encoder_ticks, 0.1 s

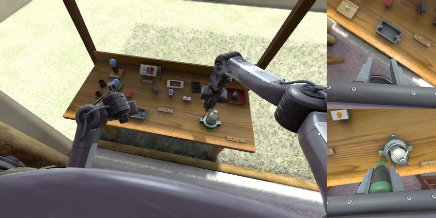R joints 74 10 -99 40 -70 -2 -55, 600 -127 178, 0 0 -100, -7 -100 0, 29. L joints -12 6 4 127 -52 -95 -102, 419 243 273, 37 20 -91, 48 -88 0, 34. Torso joints 922. Base. Head 11 57. Camera 125 14 839, 53 11 -84, 20 -98 0
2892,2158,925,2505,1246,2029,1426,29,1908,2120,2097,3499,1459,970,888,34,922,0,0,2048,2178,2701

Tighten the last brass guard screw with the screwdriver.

2918,2152,851,2521,1271,2091,1156,0,1908,2120,2097,3499,1459,970,888,34,922,0,0,2048,2178,2701
